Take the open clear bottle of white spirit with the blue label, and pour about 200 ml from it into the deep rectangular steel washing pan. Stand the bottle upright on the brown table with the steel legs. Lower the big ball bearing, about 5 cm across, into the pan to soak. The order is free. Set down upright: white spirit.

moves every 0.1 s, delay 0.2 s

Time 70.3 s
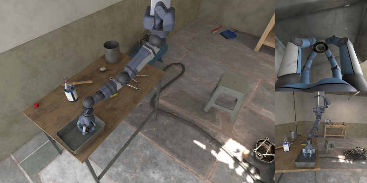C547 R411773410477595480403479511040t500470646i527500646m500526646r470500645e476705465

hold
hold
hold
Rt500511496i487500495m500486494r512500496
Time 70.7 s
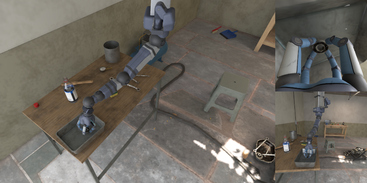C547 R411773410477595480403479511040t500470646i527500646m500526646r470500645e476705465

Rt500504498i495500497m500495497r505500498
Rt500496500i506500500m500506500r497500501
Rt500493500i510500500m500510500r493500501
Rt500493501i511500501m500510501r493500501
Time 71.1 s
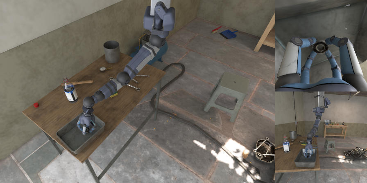C547 R411773410477595480403479511042t500470646i527500646m500527646r470500646e476705465

R500500500t500493501i507500501
R500500500i502500500m500503500
Rt500496500
hold
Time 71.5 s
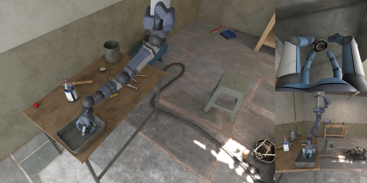C547 R410773410477595480403479511058t500464646i537500646m500537647r463500646e476705465

R500500500
R500499500r501500500
R500498500t500504500i494500499m500494499r507500499
R501495500t500509498i489500497m500488497r513500496
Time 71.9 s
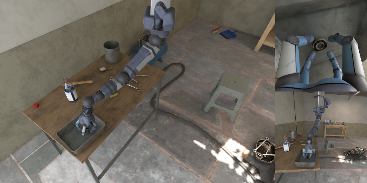C547 R410773410477595480403479511060t500461646i537500646m500537646r463500647e476704465

R501491501t500512497i485500496m500484496r516500495
R503485502t500498500i505500501m500504501r494500501
R504475504t500494502
R506466505i511500503r488500503
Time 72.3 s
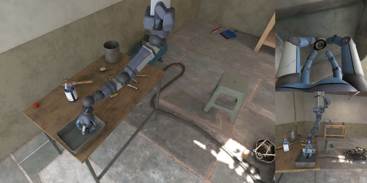C547 R411770410477595480403479511039t500470644i526500643m500526644r475500643e477707466

R506459505
R506457505
R507460505
R505468505
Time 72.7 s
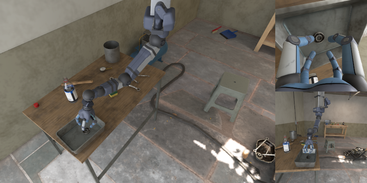C547 R413755412476595480403478511057t500463647i537500646m500536646r463500646e478709467

R503479503
R502488501
hold
R500499500
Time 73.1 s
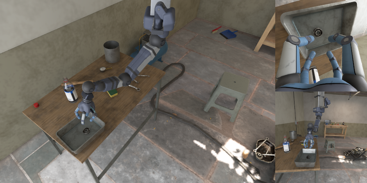C547 R415743414477595480403479511057t500463647i537500647m500536646r463500646e478708466

hold
hold
hold
hold
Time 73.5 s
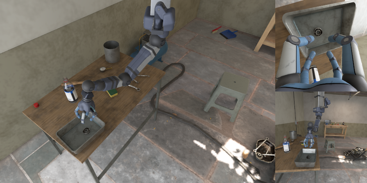C547 R415743414477595480403479511057t500463647i537500647m500536646r463500646e477708466

hold
hold
hold
hold
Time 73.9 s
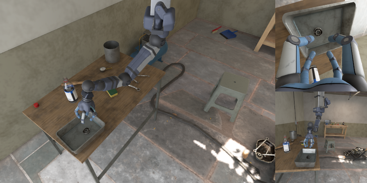C547 R415743414477595480403479511057t500463647i537500647m500536646r463500646e477708466

hold
hold
hold
hold
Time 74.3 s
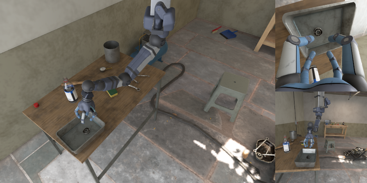C547 R415743414477595480403479511057t500463647i537500647m500536646r463500646e477708466

hold
hold
hold
hold
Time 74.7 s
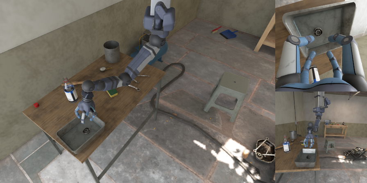C547 R415743414477595480403479511057t500463647i537500647m500536646r463500646e477708466

done
